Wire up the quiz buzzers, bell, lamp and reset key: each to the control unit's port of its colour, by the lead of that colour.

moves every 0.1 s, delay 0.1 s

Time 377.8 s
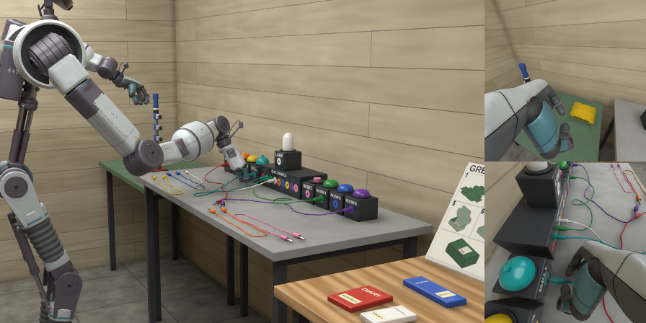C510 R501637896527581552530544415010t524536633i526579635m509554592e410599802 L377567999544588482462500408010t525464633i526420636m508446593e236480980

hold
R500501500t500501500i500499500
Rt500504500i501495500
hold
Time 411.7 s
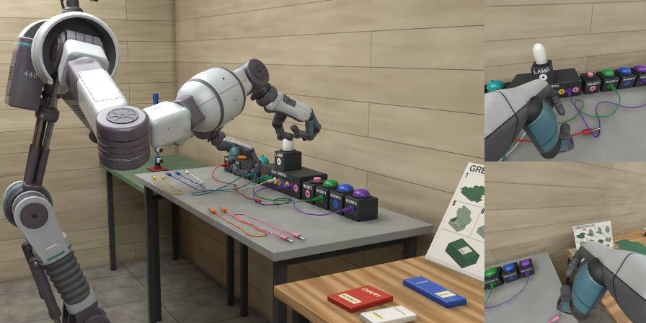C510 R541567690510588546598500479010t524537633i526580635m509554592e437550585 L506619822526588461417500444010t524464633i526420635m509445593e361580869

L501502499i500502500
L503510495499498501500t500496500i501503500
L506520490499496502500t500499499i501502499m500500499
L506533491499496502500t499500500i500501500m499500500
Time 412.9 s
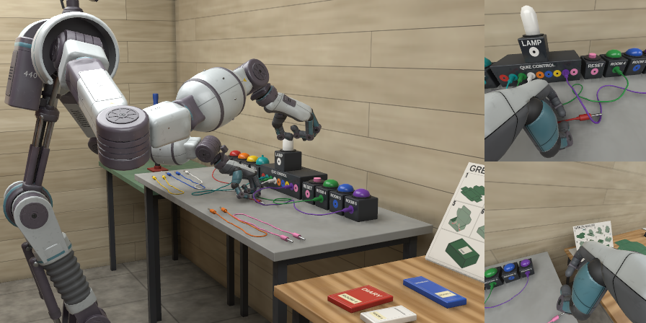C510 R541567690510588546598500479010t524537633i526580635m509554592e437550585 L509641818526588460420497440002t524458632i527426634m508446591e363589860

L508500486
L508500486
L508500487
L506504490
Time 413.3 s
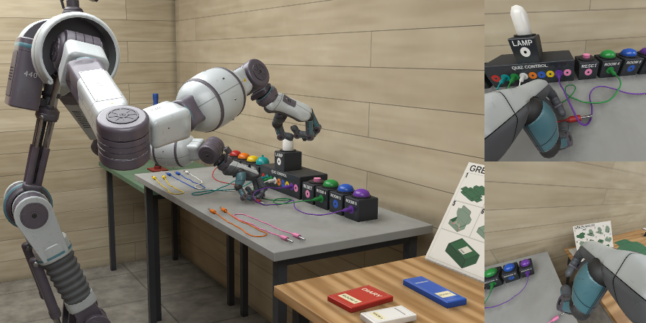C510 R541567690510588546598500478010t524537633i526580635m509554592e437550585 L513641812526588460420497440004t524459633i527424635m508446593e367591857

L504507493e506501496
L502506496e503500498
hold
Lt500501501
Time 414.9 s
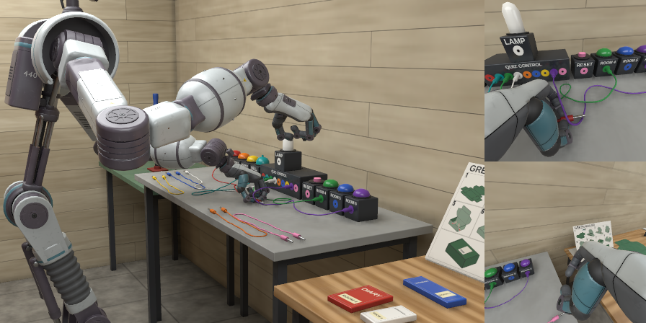C510 R541567690510588546598500478010t524537633i526580635m509554592e437550585 L514642810526588461420497440000t525456632i527428635m508446585e369592855

L491497515t500496499i500503499m500500496
L490500518t500497499m500500496
L489501518
L490500518m500499498
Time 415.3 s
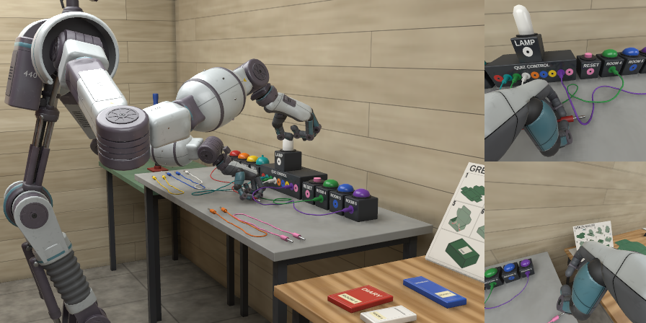C510 R541567690510588546598500479010t524537633i526580635m509554592e437550585 L510641817526588461420497440000t524456633i527428635m508446580e364590859

L490500518m500498498
L490499517e488492512
L490498516e489491512
L493495512
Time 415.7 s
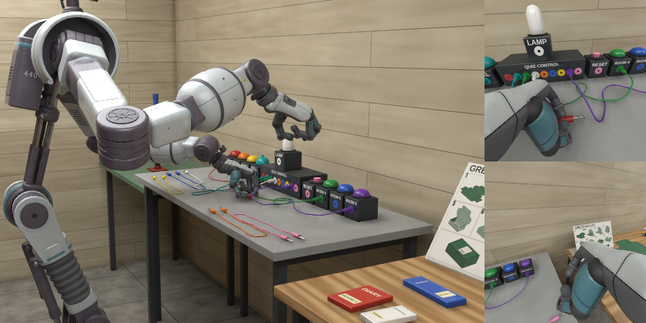C510 R541567690510588546598500479010t524537633i526580635m509554592e437550585 L506641824526588461420497440000t524456633i527428635m508444579e359587864

L497489506
L499483502
L500476500501500499500
L500469499
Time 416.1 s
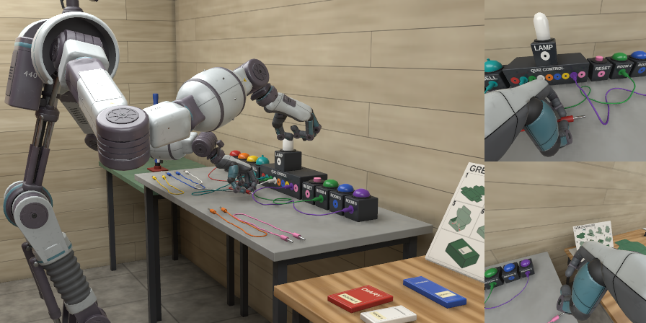C510 R541567690510588546598500479010t524537633i526580635m509554592e437550585 L505634825526588461420498440000t524456633i527428635m508444579e358584866

L500467499501500499500e501490509
L500470500501500499500e502490509
L499477500501500499500e501492507
L500486499
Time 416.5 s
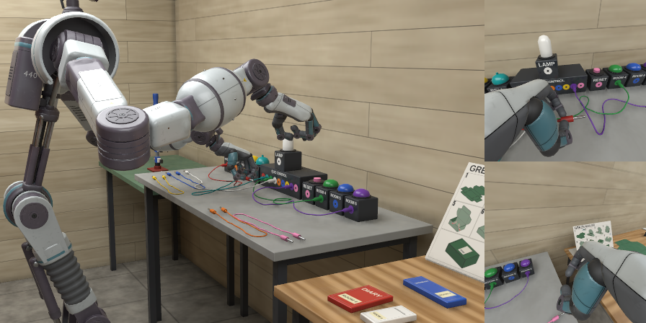C510 R541568690510588546598500479010t524537633i526580635m509554592e437550585 L505622825528588463420500440000t524456633i527428635m508444579e358581869

hold
hold
hold
hold
L499499504500496500500
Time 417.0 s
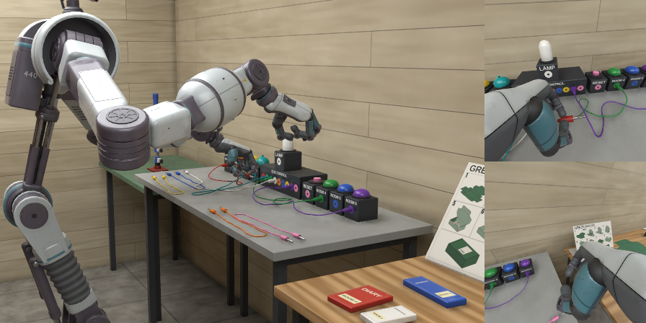C510 R541567690510588546598500479010t524537633i526580635m509554592e437550585 L505621825528588463420500440000t524456633i527428635m508444579e359581869

L498498508500492501500
L497497512500487502500
L496495515500484503500
L496495516500481503500
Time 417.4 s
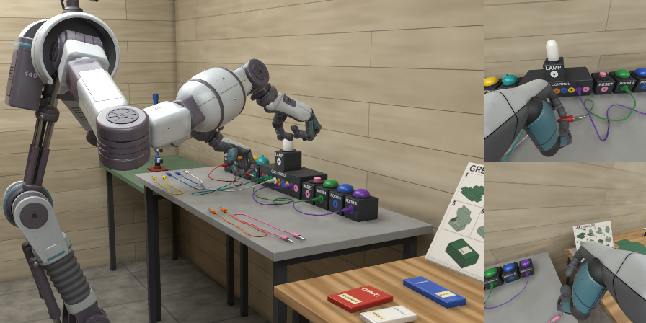C510 R541567690510588546598500479010t524537633i526580635m509554592e437550585 L504620829531589466429498430000t524456633i527428635m508444579e358583867

L496495517500481503500t501496498i501504498
L496496517499481503500t501495497i501505497e507505493
L496495517499481503500t501494497i501506497e509504494
L496496518499480503500t501493497i501507497e510505493
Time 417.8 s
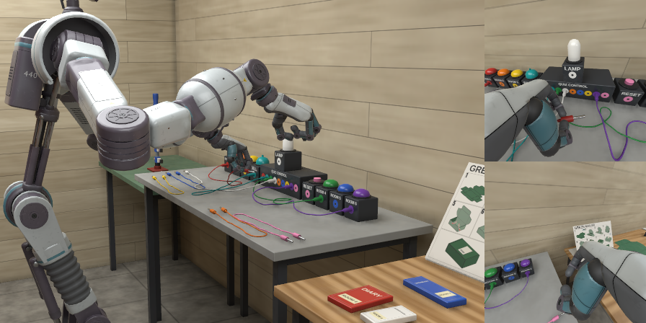C510 R541567690510588546598500479010t524537633i526580635m509554592e437550585 L502618836536590474450494414000t525456633i527428635m508444579e361585865

L496498517499480503500t501492497i501507496e511506491
L497497517499481503500
L496497517499481503500t501491496i502508496
L496499517499481503500
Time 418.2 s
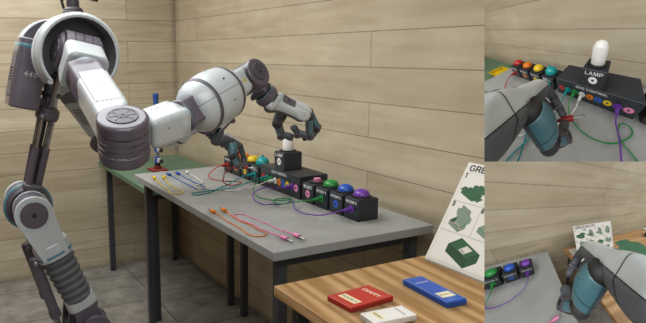C510 R541567690510588546598500478010t524537633i526580635m509554592e437550585 L501616843538590481473491404000t525456633i527428635m508444579e364587862

L496499517498480503500
L497500518498480502500e514503491
L497502518498481502500e514503492
L497503518498481502500e514503491
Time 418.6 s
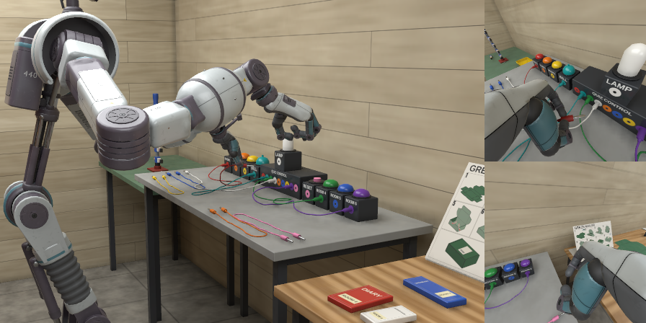C510 R541567690510588546598500478010t524537633i526580635m509554592e437550585 L499616851540591489504487401000t525455633i528428635m508444579e370590857

L496505517498481502500e514505490
L497504518498481502500e514503490
L497506517497481502500e514504489
L499507519497481501500e515503489
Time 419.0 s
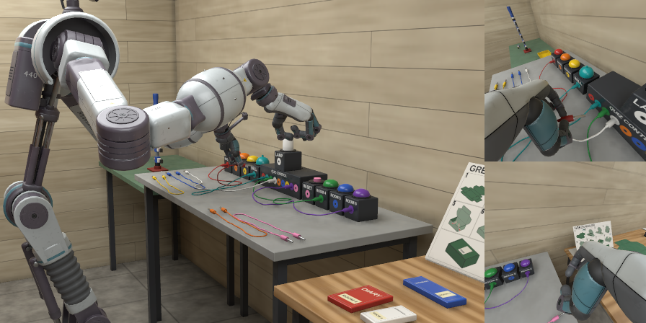C510 R541567690510588546598500478010t524537633i526580635m509554592e437550585 L498618859540592496530483406000t525455633i528428635m508444579e375591853

L501510519498481501500e515503488
L505513521498482501500e518501489
L511516520498485500500e520499489
L516520518499490500500e519498490
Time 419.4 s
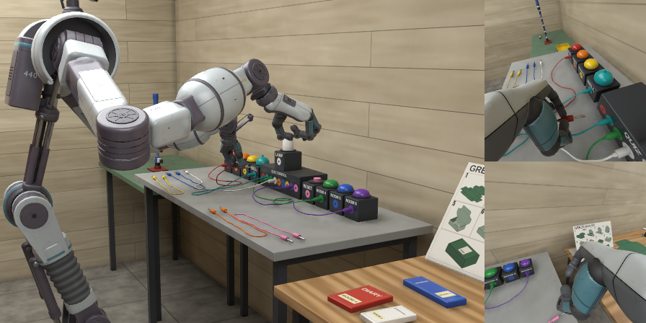C510 R541567690510588546598500478010t524537633i526580635m509554592e437550585 L499623868539592503554480418000t525455633i528428635m508444579e382592848

L520520515500495500500e519496492
L519518512
L516516509
L510509505
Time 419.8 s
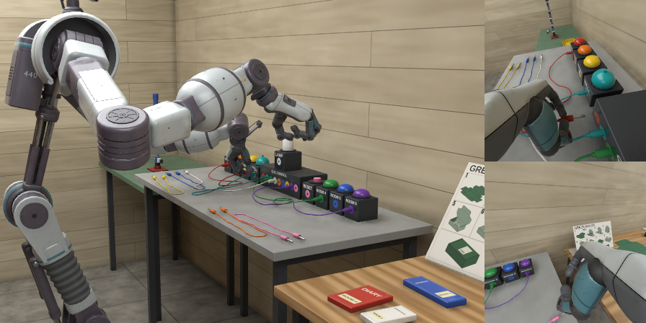C510 R541568690510588546598500478010t524537633i526580635m509554592e437550585 L506631874538592505560479422000t525455633i528428635m508444579e389591845

hold
Lt501493497i500507497
Lt501496498i500504498
Lt501497499i500503499
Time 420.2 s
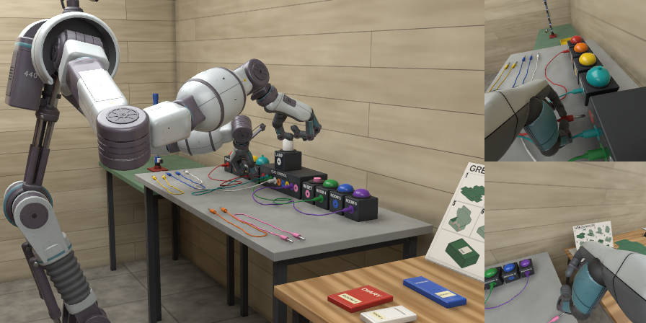C510 R541567690510588546598500479010t524537633i526580635m509554592e437550585 L508632874539592505559479422000t525456633i527428635m508444579e390590845

L502500500500502499500
L504501501501504499500
L506501502501505499500
L507500502500504499500
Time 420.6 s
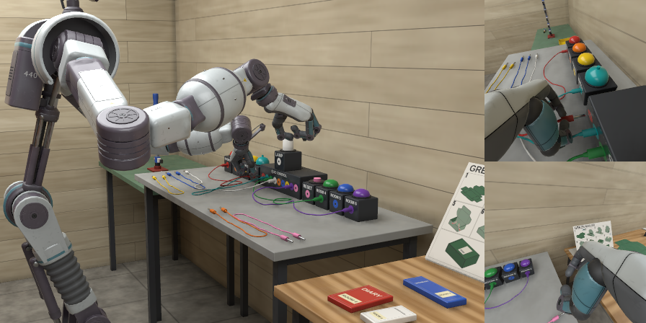C510 R541567690510588546598500479010t524537633i526580635m509554592e437550585 L509633875540592504556479420000t525456633i527428635m508444579e389590846

L507500503500502499500
L506500503
hold
hold
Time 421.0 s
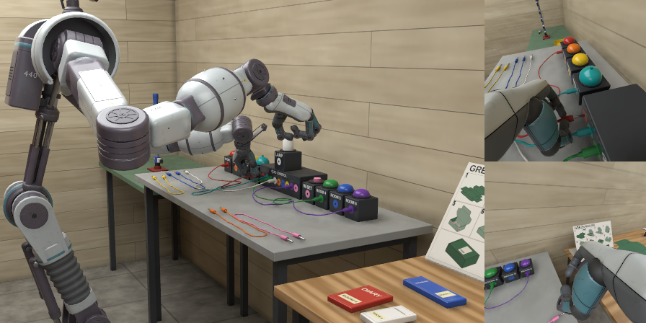C510 R541567690510588546598500478010t524537633i526580635m509554592e437550585 L512632876540591503554479418000t525456633i527428635m508444579e391589846

hold
L503502501502500497500t500495498i501505498m500500501
L506504503504500494500t501491496i502508496m500501502
L507505503504500493500t501489495i502511494m500500501
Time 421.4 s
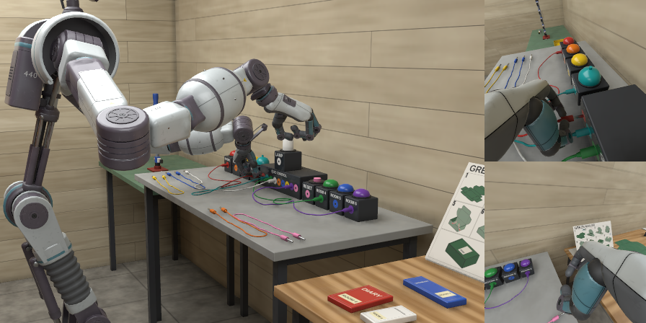C510 R541567690510588546598500479010t524537633i526580635m509554592e437550585 L513633876543590505553479418000t525456633i527428635m508444579e390590845

L507503504503500495500t500492496i501508496
L506501503502500497500t500498499i500503499
Lt501501500i500499500m500500499
Lt501501500i500499500
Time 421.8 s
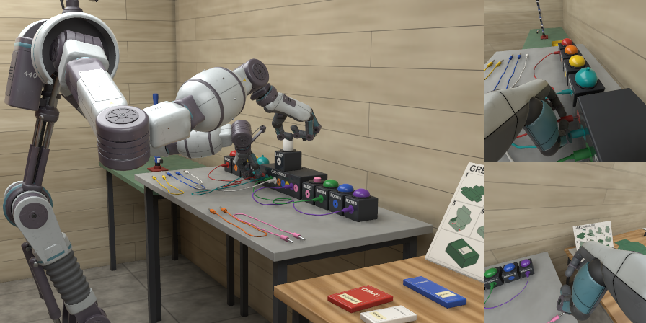C510 R541567690510588546598500479010t524537633i526580635m509554592e437550585 L515634878548587508552479417000t524455633i527428635m508444580e389591845

Lt501501500i500499500
Lt500502500i500499500
L500500500t500504500i500497500
Lt500506500i499493500m500501504
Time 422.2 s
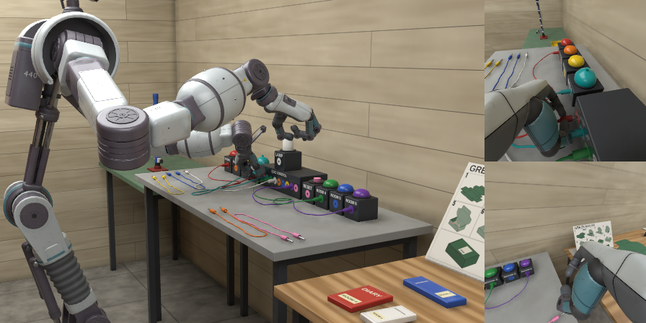C510 R541567690510588546598500479010t524537633i526580635m509554592e437550585 L516634878548587508552479417002t525458633i527426635m508444579e389591845

Li499494500m500500507
Lt499503501i499497500m500500507
L499500499t499502501m500500507
L495501498i500501500m500501506
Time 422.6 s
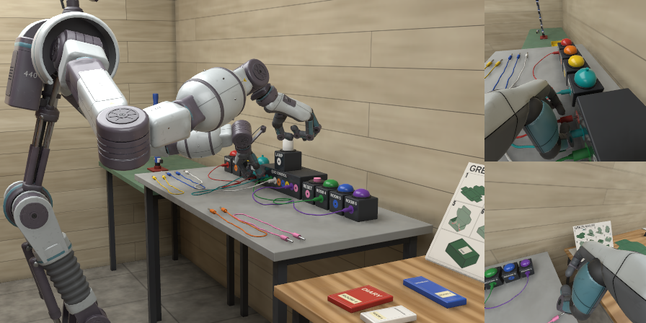C510 R541567690510588546598500479010t524537633i526580635m509554592e437550585 L516634878548587508552479417010t525462633i526420635m508445586e389591845

L490503496m500501505e490503504
L487503496m500500503
L488503496
L492502498
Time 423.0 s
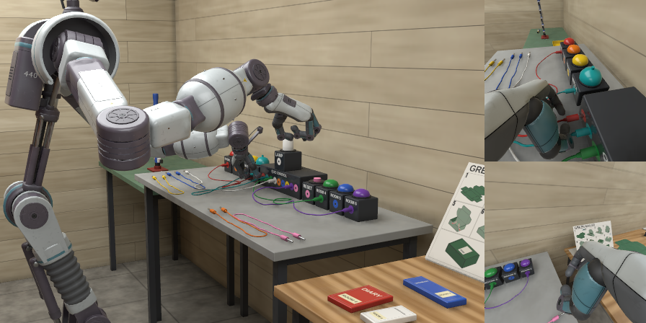C510 R541567690510588546598500479010t524537633i526580635m509554592e437550585 L512635876548587508552479417010t524464634i526420635m508446592e386592846

hold
hold
Lt500498500i500502500
Lt500495500i501505500
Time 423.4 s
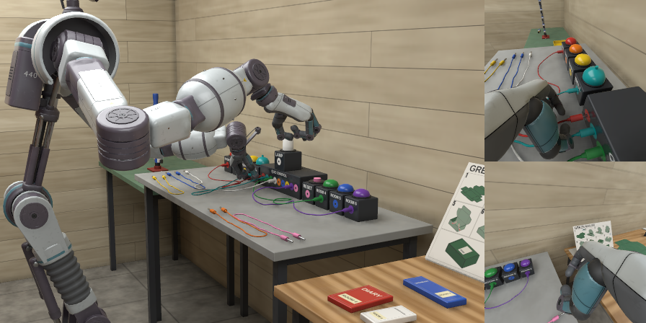C510 R541567690510588546598500479010t524537633i526580635m509554592e437550585 L510635876548587508552479417010t524463634i526421636m508446592e384593846

Li501505500
Li501505500
Lt500498500i500505500
Lt500497500i500505500
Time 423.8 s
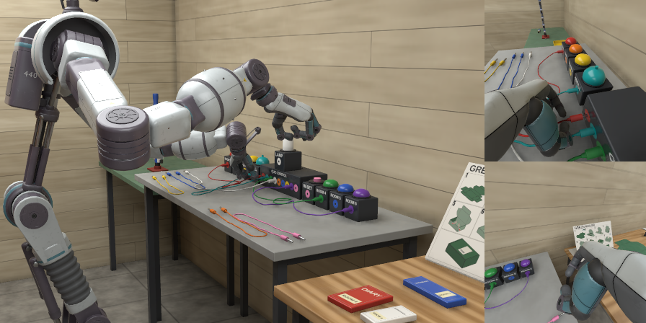C510 R541567690510588546598500479010t524537633i526580635m509554592e437550585 L510635876548587508552479417002t524459634i527427636m508446592e384593846

Lt500496500i500505500
Lt500496500i501505500
Lt500496499i501505499
Lt500495499i501505499
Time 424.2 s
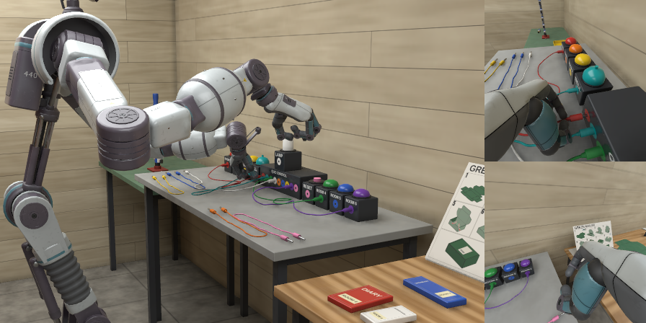C510 R541567690510588546598500479010t524537633i526580635m509554592e437550585 L510635876548587508552479417000t524455634i528433636m508446592e384593846

Li501505499
Lt500500499i500501499
Lt501491495i501509495m500500499
Lt502484491i503515490m500501496
L501500500t501487494i502512494
